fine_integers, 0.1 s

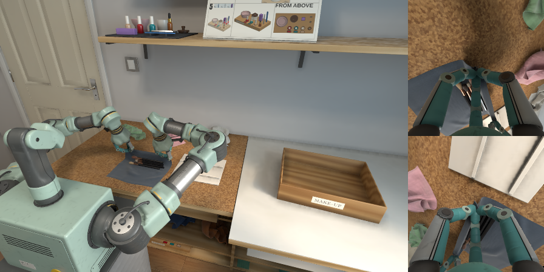R 539 -111 56, 38 0 -93, -91 20 -37, 0, tips 0 -8 144, 5 5 143, -4 0 141. L 542 106 57, 38 0 -92, 90 22 37, 0, tips 0 10 145, 6 -4 144, -5 -3 143. Base. Camera -306 -514 666, 85 22 -47, 26 -97 1
53855,-11055,5630,-17882,21790,-3505,0,0,-833,14396,489,468,14263,-420,47,14081,54158,10580,5702,17568,21978,3496,0,0,1005,14515,561,-446,14368,-494,-277,14306,0,0,0

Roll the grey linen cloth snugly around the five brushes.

53080,-11163,5627,-17707,21324,-4042,1751,0,1120,13089,-1735,-964,12325,1635,-906,12507,53430,10701,5644,17594,21396,3939,0,0,-175,13874,-692,391,13499,696,360,13557,0,21,0
